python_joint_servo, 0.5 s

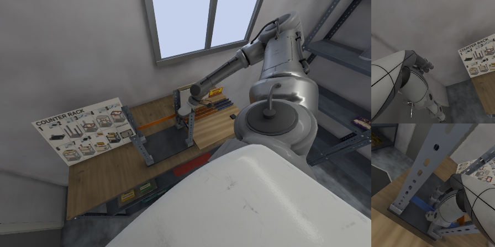R joints 69 86 -105 120 119 -23 -63, 448 -355 980, -1 -2 -100, 19 98 -2, 10, tips 16 36 134, 25 63 135, 7 62 134, -12 61 131. L joints 44 95 -8 120 90 -87 42, 537 441 1434, 0 0 -100, -100 0 0, 104, tips 9 10 133, 25 -112 135, 7 -113 135, -11 -113 131. Torso joints 901. Base. Head -42 53. Camera 110 -49 1591, 44 -40 -80, -67 -74 0
right.servo_j([1.197, 1.498, -1.837, 2.088, 2.069, -0.406, -1.102])
right.gripper.move(0.010)
right.move_thumb(0.016, 0.036, 0.134)
right.move_index(0.025, 0.063, 0.135)
right.move_middle(0.007, 0.062, 0.134)
right.move_ring(-0.012, 0.061, 0.131)
left.servo_j([0.762, 1.663, -0.141, 2.101, 1.573, -1.512, 0.733])
left.gripper.move(0.104)
left.move_thumb(0.009, 0.010, 0.133)
left.move_index(0.025, -0.112, 0.135)
left.move_middle(0.007, -0.113, 0.135)
left.move_ring(-0.011, -0.113, 0.131)
torso.move(0.901)
base.move(0.000, 0.000, 0.000)
head.move(-0.732, 0.927)

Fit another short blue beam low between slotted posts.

right.servo_j([1.223, 1.528, -1.830, 2.116, 2.063, -0.431, -1.076])
right.gripper.move(0.015)
right.move_thumb(0.016, 0.035, 0.134)
right.move_index(0.025, 0.067, 0.136)
right.move_middle(0.006, 0.066, 0.135)
right.move_ring(-0.012, 0.066, 0.131)
left.servo_j([0.761, 1.664, -0.139, 2.101, 1.574, -1.511, 0.733])
